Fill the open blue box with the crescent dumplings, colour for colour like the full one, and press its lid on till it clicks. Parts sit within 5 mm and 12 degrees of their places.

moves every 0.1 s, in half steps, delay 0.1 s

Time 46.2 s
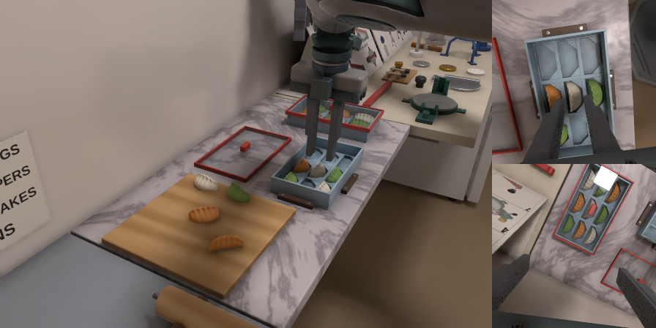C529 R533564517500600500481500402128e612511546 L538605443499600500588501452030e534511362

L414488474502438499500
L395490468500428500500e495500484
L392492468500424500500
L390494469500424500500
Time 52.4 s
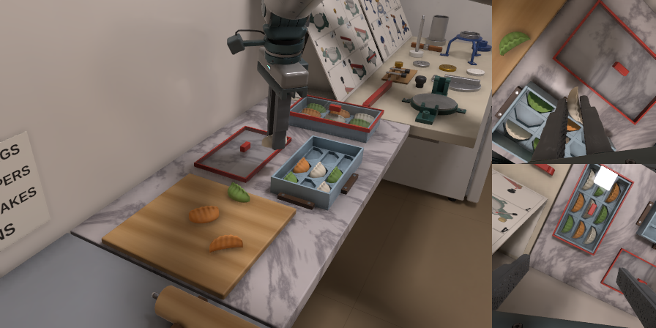C529 R533564517500600500481500402128e612510546 L518601449497600508463491592019e536502365

L597508550505416504500
L594510547505420504500
L576508536504434502500
L552508524502450503500
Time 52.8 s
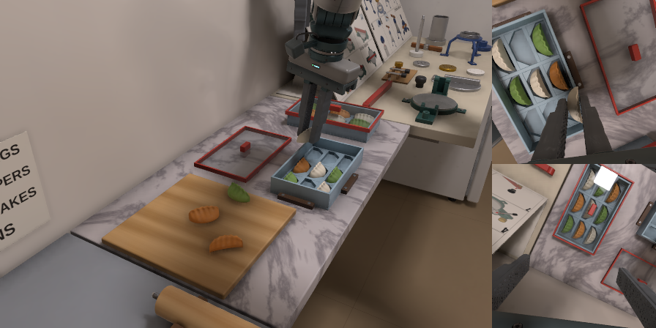C529 R533564517500600500481500402128e612510546 L535603458490599508423487563019e544493377

L526504511501472502500
hold
L503498498
hold
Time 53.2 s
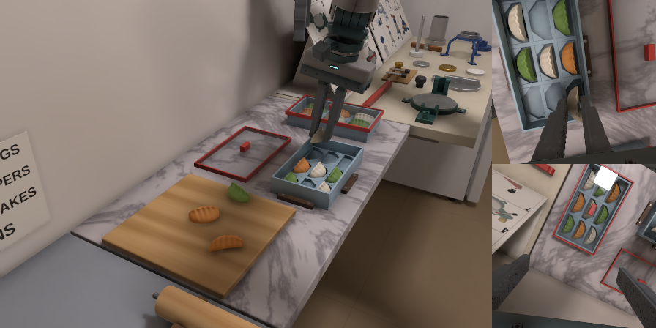C529 R533564517500600500481500402128e612510546 L540605460488599507414486549019e549490384

hold
L499516498
L499534498
L497542500e485550503
